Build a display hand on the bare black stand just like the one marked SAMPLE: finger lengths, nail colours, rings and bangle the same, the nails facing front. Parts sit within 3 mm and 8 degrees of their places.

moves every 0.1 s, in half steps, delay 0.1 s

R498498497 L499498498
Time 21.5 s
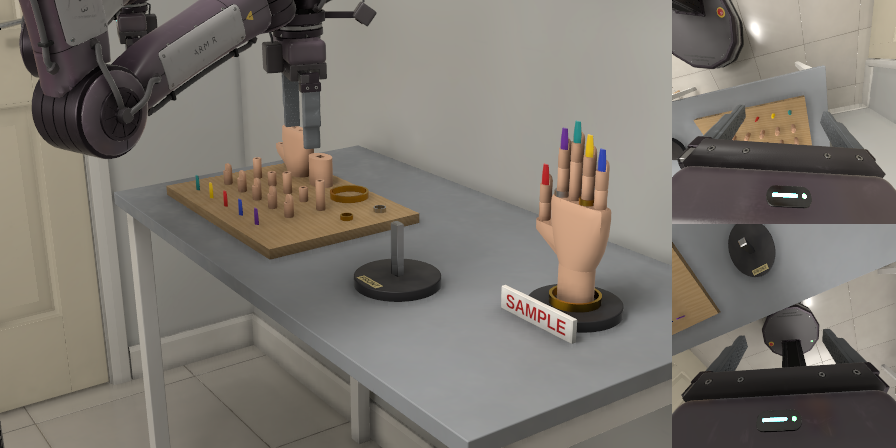C520 R484586571500600500525500403110e433559501 L405593695500600500475500597110e397559607

R509498488502504499500
R527500471501512497500
R547500450501520495500
R565498433503526494500
R571500422503528494500
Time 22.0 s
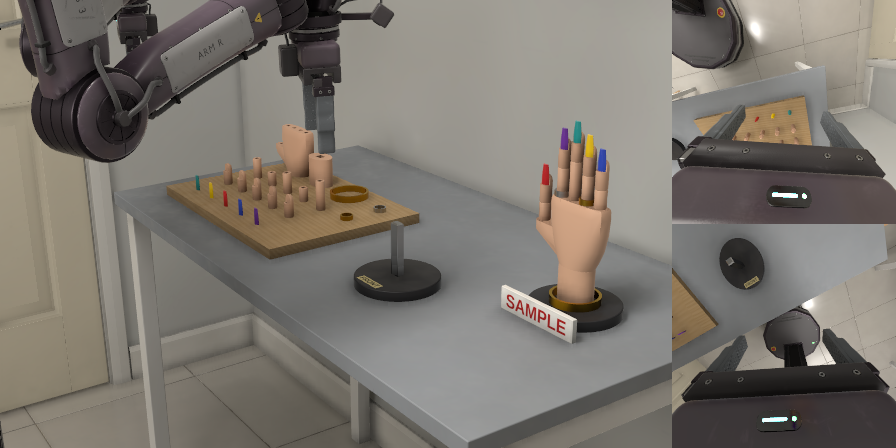C520 R494585561503600501511501401110e434559497 L405593695500600500475500597110e397559607

R571500420503530494500 L498498497
R568498417503530494500
R564498415504530491500
R556500410502532492500
R551498404502532492500
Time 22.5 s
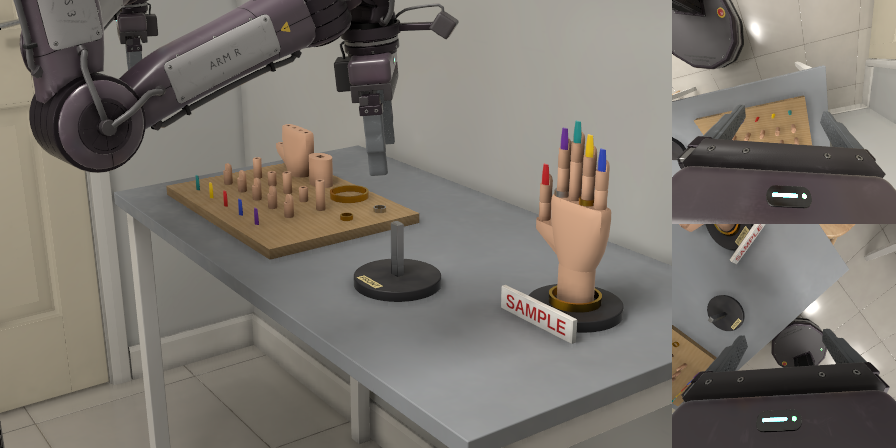C520 R511586541510599503485504401110e434559492 L405593695500600500475500597110e397559607

R545498402502530492500
R542500400502530492500
R536500398502530492500
R528498396503530494500
R520498394503530494500
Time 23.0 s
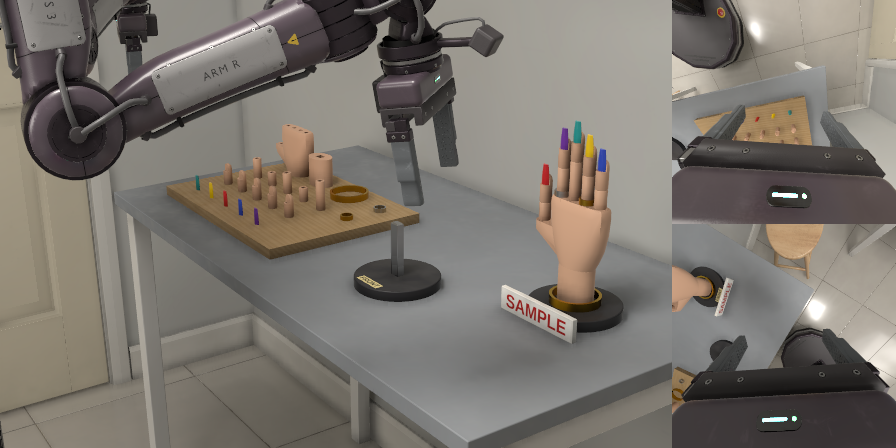C520 R524585510518598502455510411110e431560486 L405593695500600500475500597110e397559607

R515498394502532492500
R512500396502530492500
R509500400503528494500
R508500417501522495500
R504498442500516496500
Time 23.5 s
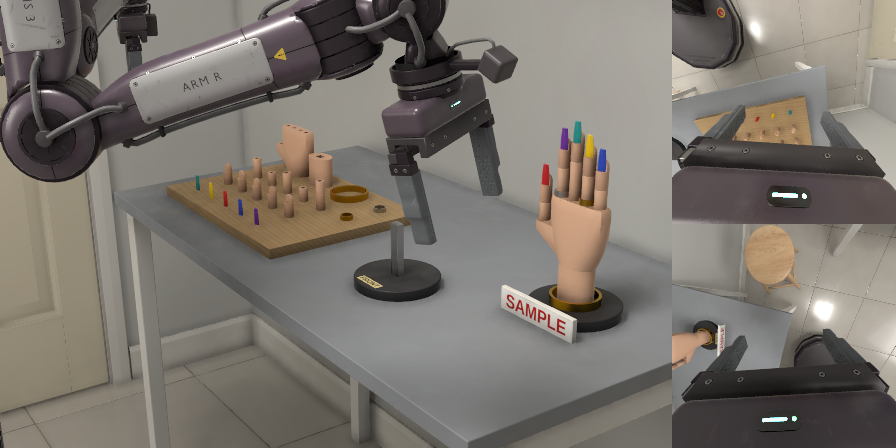C520 R527585485523597499435515426110e428560487 L405593695500600500475500597110e397559607

R503498468501510497500
hold
R498500497
hold
hold
hold
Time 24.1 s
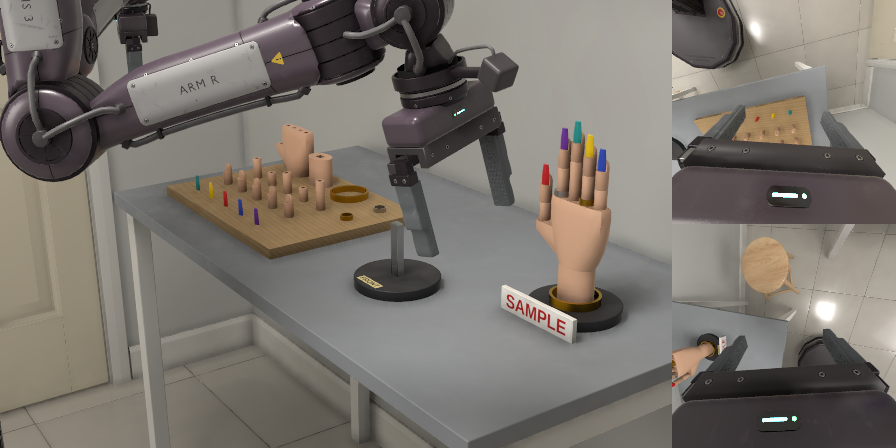C520 R528585480525597498431516430110e429560487 L405593695500600500475500597110e397559607

hold
R496498498
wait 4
L503500501502500499500
L508500502504498500500
L515502505505498501500
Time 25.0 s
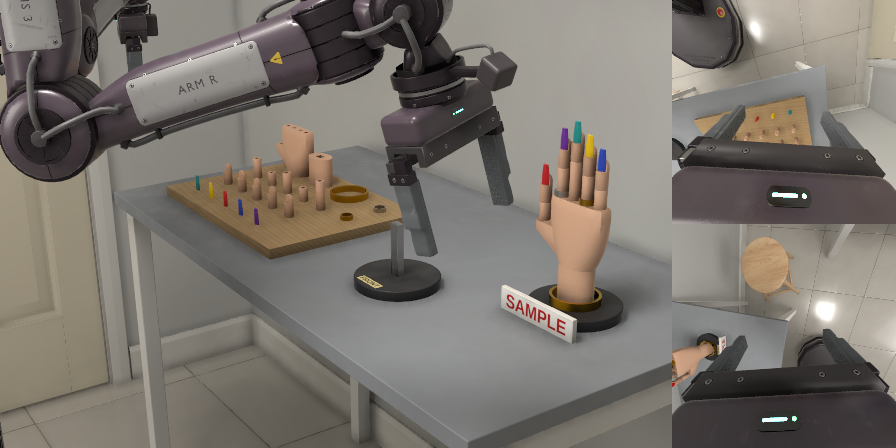C520 R527585479525597498431516430110e428560487 L405593695500600500475500597110e397559607

L519504510507496500500
L526504513511496498500
L534506515513494499500
L541506515514494501500
L546508515515492498500
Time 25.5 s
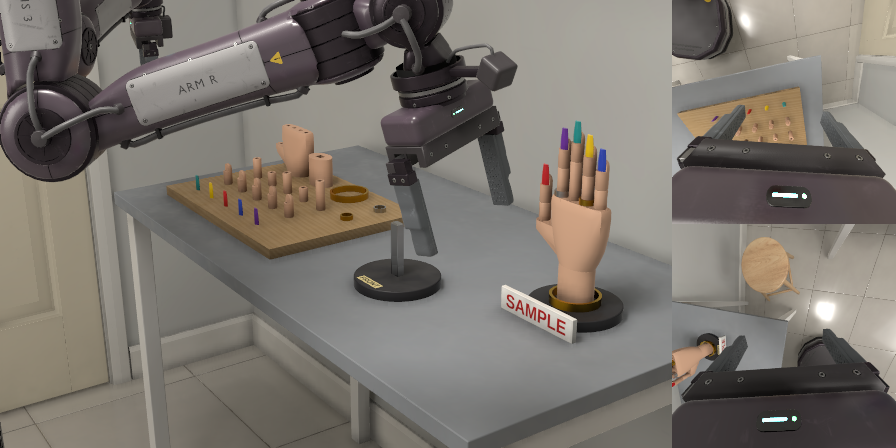C520 R528585480525597498431516430110e428560487 L412595698500600509471492595110e396559607

L553510516519492496500
L561510513520492495500
L569510511521492492500
L577510506522490490500
L583510500523490487500
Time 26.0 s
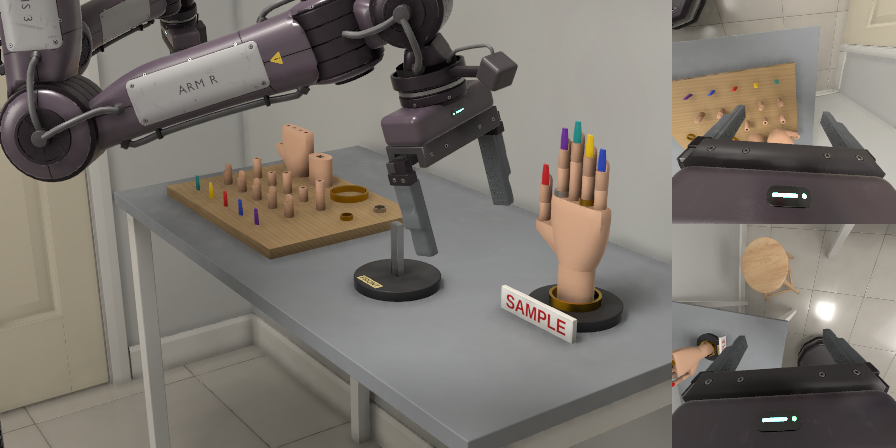C520 R528585479525597498431516430110e428560487 L430598703502596528462475589110e394559606

L587512494523490484500
L592512484524490482500
L598512474524492477500e488500491
L601510463523492473500e485500490
L603510450521492469500e488500491
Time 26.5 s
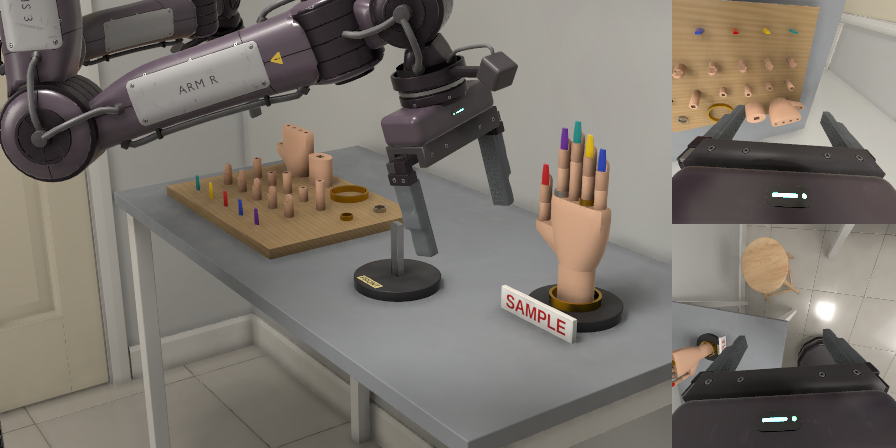C520 R528585479525597498431516430110e428560487 L454601700512588547450465579110e391559604

L605510437519494466500e490498490
L602506425518498464500e488498491
R499500498 L600496421517502462500e487498498
L600480429523510464500e489498513
L599456448539522471500e494496538
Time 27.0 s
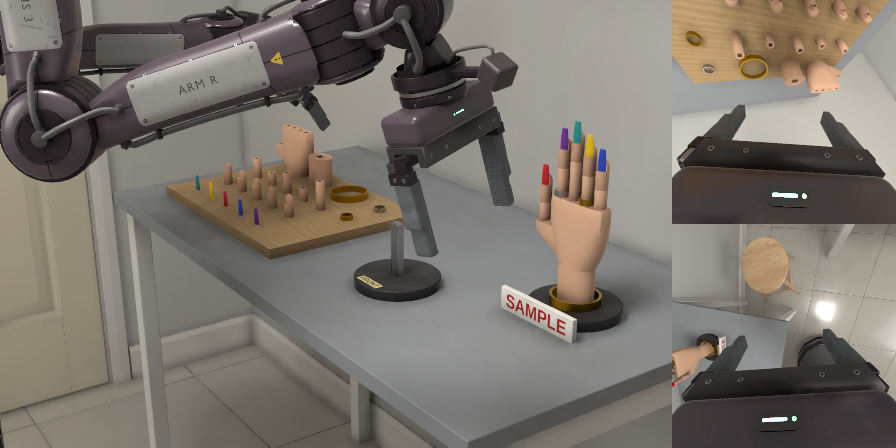C520 R528585479525597498431516430110e428560487 L483603683536569563436470570110e387559602

L595434468555534480500e500492564
L586418481569542488500e504486583
L571414480578544492500e506480594
L556416470582544494500e507472595
L536424458585544495500e507466593
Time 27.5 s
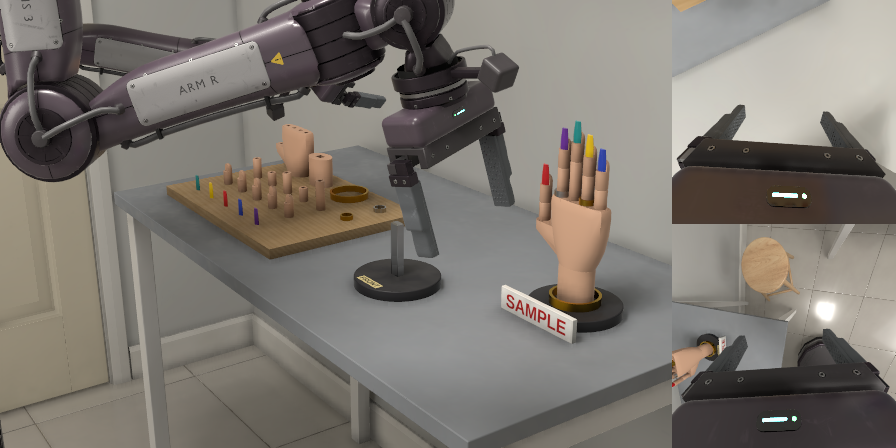C520 R528585479525597498431516430110e428560487 L508585673567522571451442565110e387556620

L517434449587546494500e506458591
L506454439581550497500e508450590
L518486427560558504500e518442587
L546526423525562523500e528438581
L557558430494554542500e532442567
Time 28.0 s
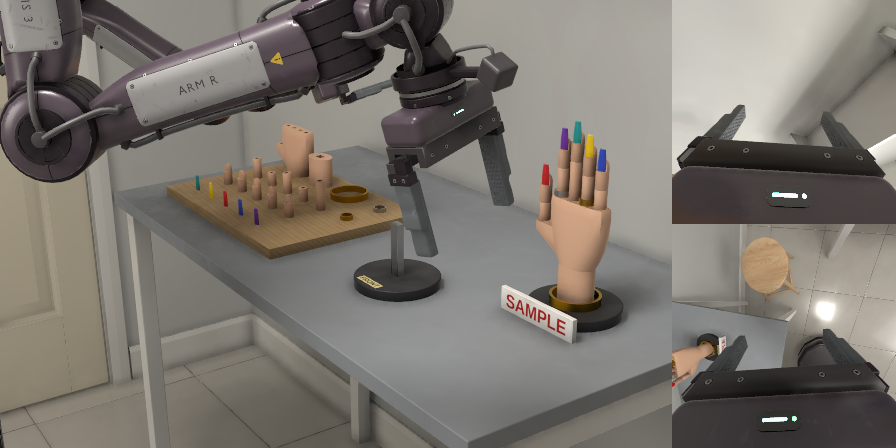C520 R527585479525597498431516430110e428560487 L516573655595482524476406526110e391540649

L546572439482540552500e530450552
L525574447481530555500e529452543
L508570449484526556500e529454539
L494564450488524555500e533456534
L485554451489522553500e537458527
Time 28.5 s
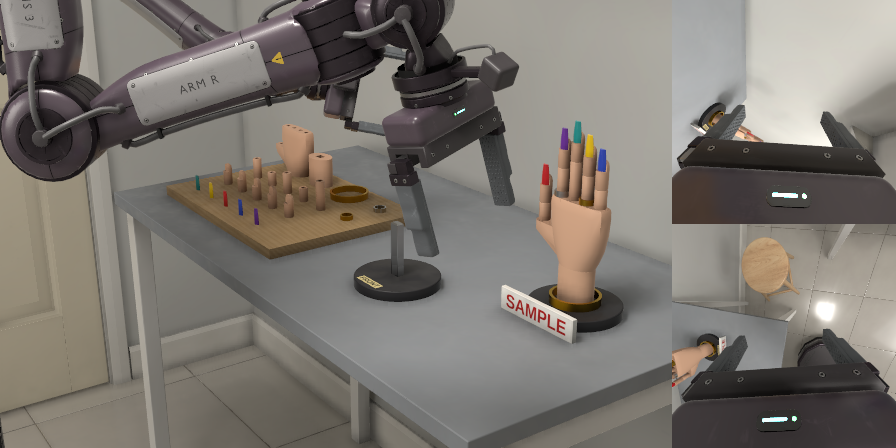C520 R528585479525597498431516430110e428560487 L525593640595530490532413539110e398527661

L479544456490520547500e539460524
L473536465491518544500e539462519
L466532481495514544500e537464516
L458526494500510544500e531464514
L449522508502504543500e526464513
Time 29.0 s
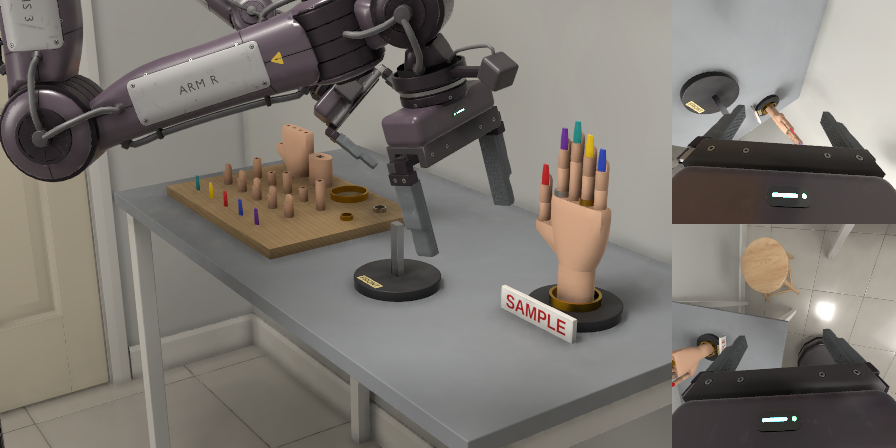C520 R528585479525597498431516430110e428560487 L517604631570566474571439536110e407516667

L445518520505502541500e523462512
L442512527506500538500e519466510
L439506535508496537500e517468509
L440502539509494536500e516470507
L442498543510492533500e515474505
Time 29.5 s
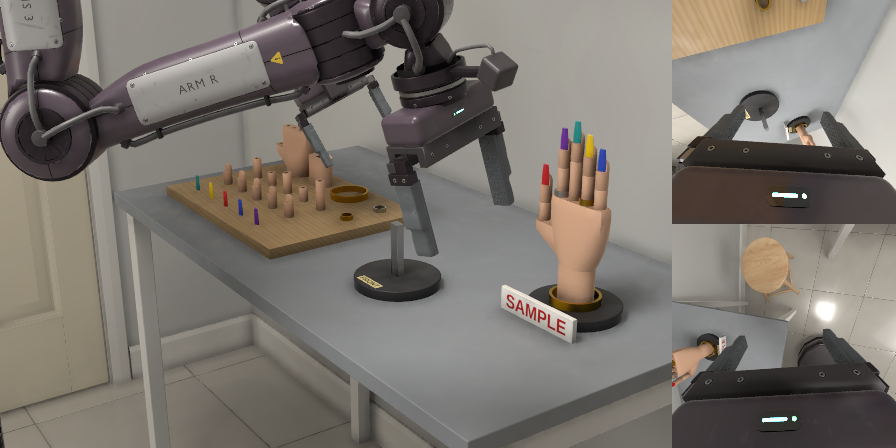C520 R528585479525597498431516430110e428560487 L502609639541589478588468535110e411506670

L444494544511492531500e512474505
L446490543511492526500e512474505
L447488540510492525500e505478504
L450486538510490522500e506480503
L455484535511490519500e508482502
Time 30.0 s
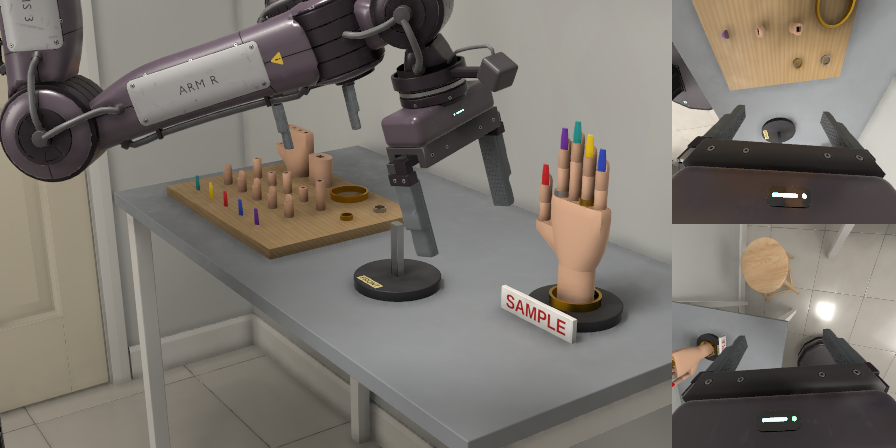C520 R528585479525597498431516430110e428560487 L486607651517598489591488540110e411499672

L461484532510492517500e505486501
L465486527507494517500e507490500
L469486522506494515500e507488500
L477488516506494510500
L482490513506496506500
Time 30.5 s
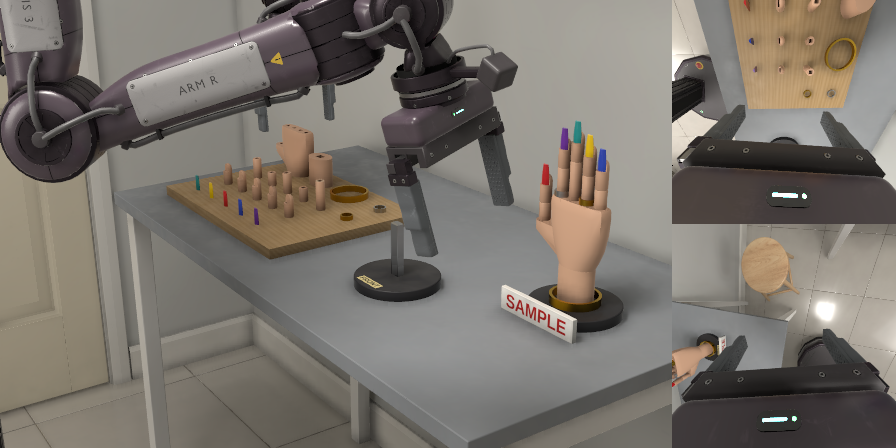C520 R528585479525597498431516430110e428560487 L477603659504600497589498546110e412496672

L486492508503498505500
L492494502
hold
hold
hold
hold
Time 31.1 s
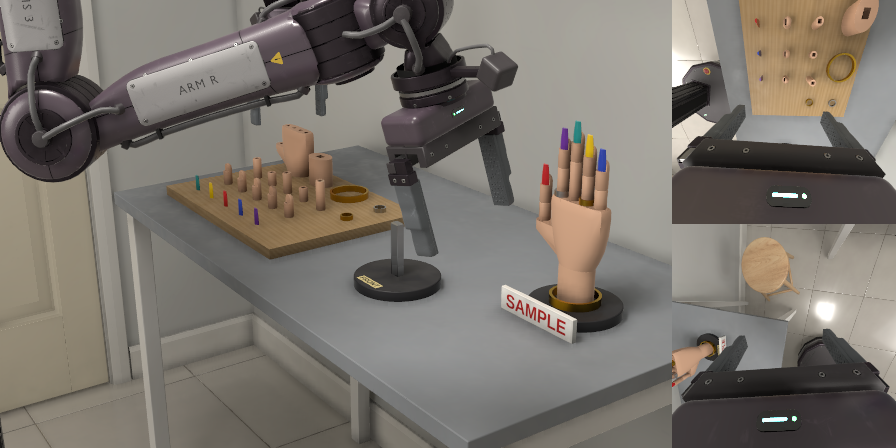C520 R528585479525597498431516430110e428560487 L475602662500600500588500548110e411495672

hold
L497496495
hold
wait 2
B502501501
B509504503
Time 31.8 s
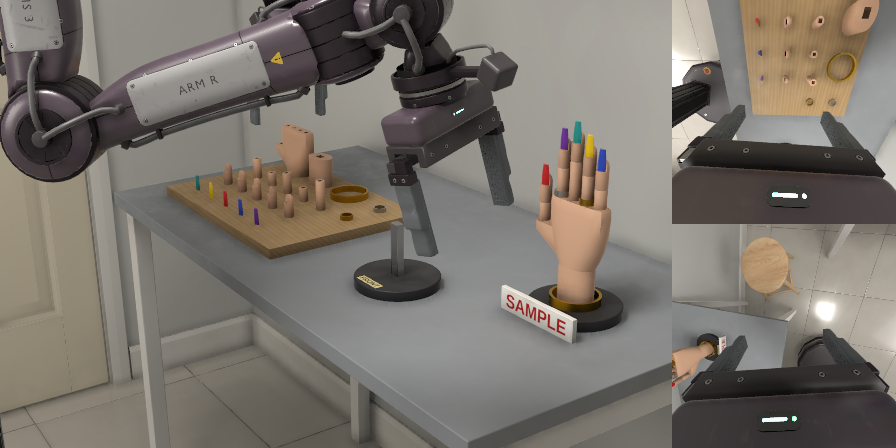C520 R528585480525597498431516430110e428560487 L475602661500600500588500548110e411495672

B520509507
B530514512
R507502508498500501500 B537517515
R504500507 B539518515
B536516513
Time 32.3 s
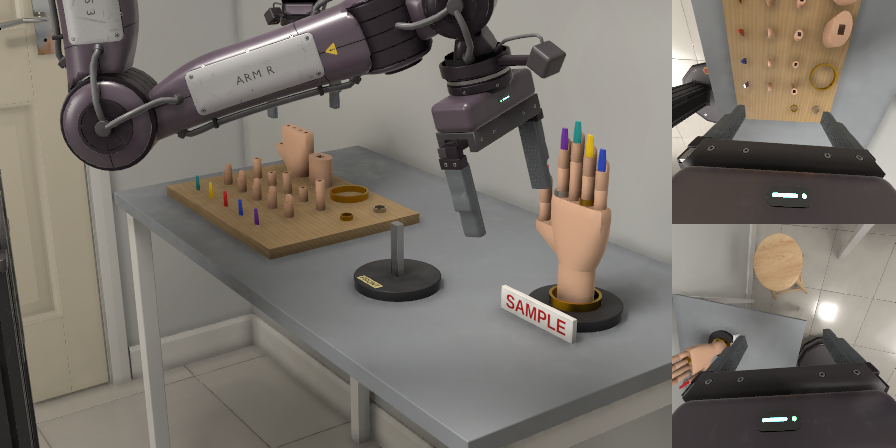C520 R545586498525597499434516427110e445560500 L484602677500600499586501552110e420495684

B527512510
B515507506
hold
L491492491502500499500
L497496495
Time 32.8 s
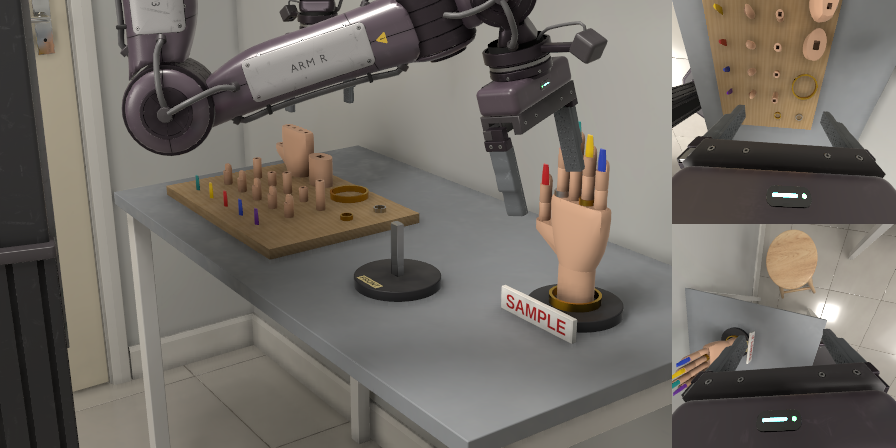C520 R551585505525597500435516425110e451560507 L486601683500600500584500554110e422495690

hold
hold
hold
hold
hold
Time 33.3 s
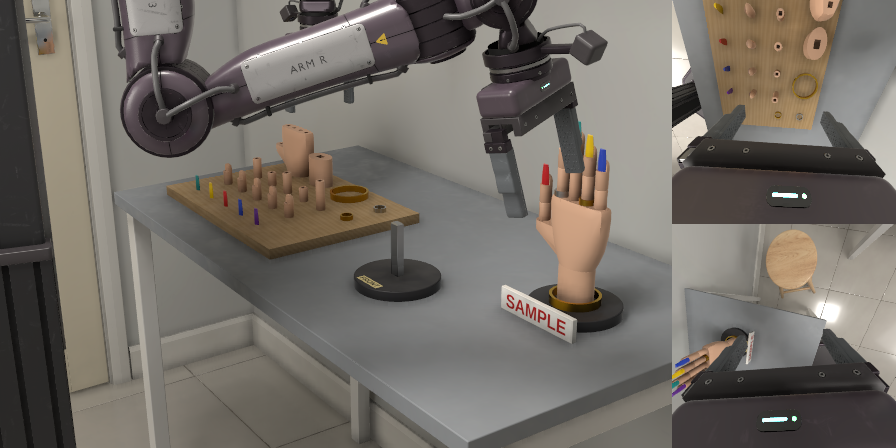C520 R552585506525597499435516425110e452560506 L487602684500600500584501554110e423495690

hold
hold
L505518502500500500480
L515542508
L522566514
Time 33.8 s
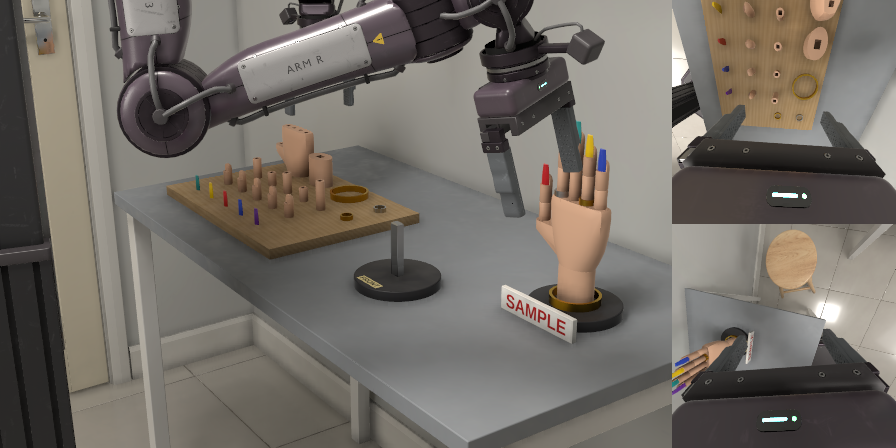C520 R551585505525597500435516425110e452560506 L488605684500600500584500554110e424496690

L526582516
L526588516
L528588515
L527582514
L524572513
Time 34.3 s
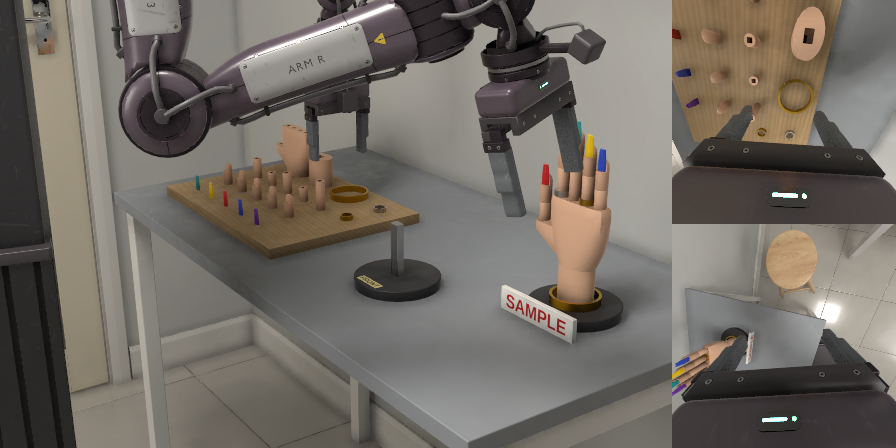C520 R552585506525597499435516425110e452560506 L496628689499600499584501554090e438508684

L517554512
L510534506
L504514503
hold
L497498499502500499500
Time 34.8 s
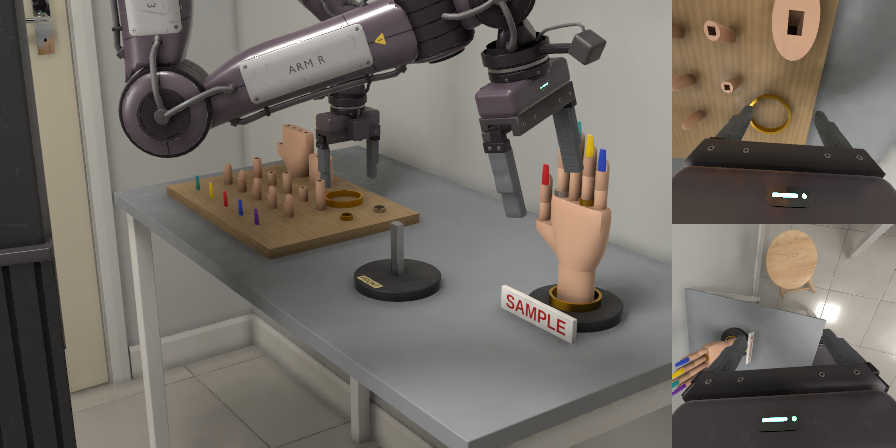C520 R552585505525597499435516425110e452560506 L499639691500600499584500554090e448517675

hold
L498498496500502500500
L495498489500514500500
L492498479500526500500
L490498476500530500500e502488504
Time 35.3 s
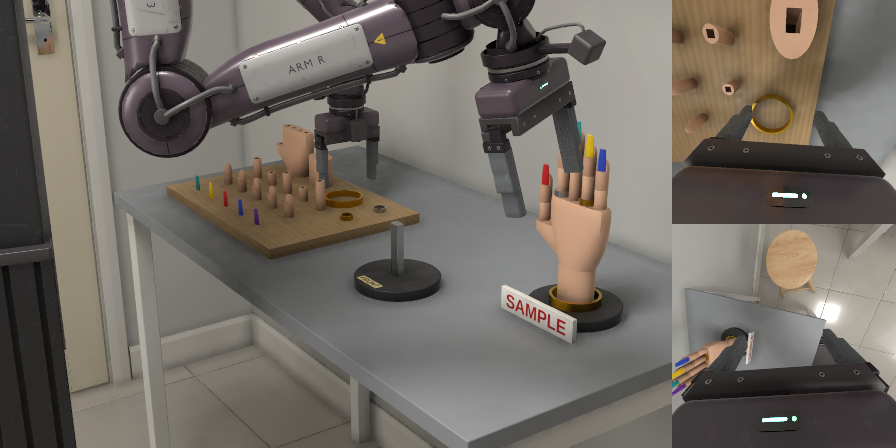C520 R552585506525597499435516425110e452560506 L499640690500600500588500547090e447517676

L489498478502530499500e504488504
L490498480502530499500
L492500479500526500500
L496498487500516500500
hold
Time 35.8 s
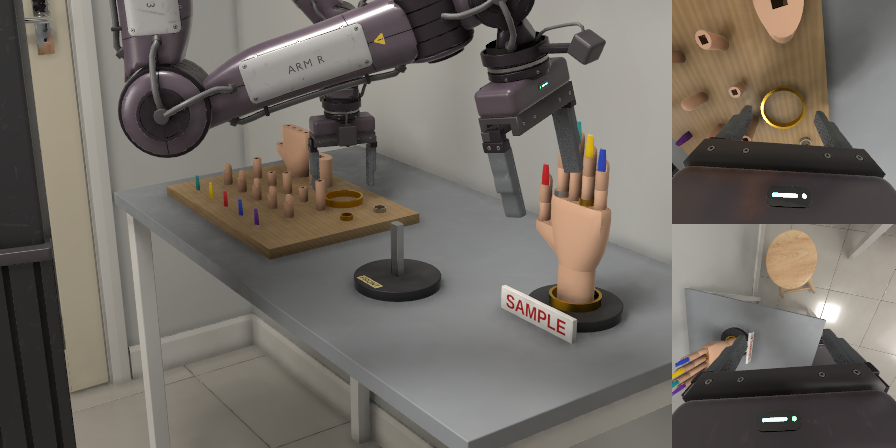C520 R552585505525597499435516425110e452560506 L497640685500600501598500522090e447514678

hold
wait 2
L499518498
L499534498
L498528496
L499512498
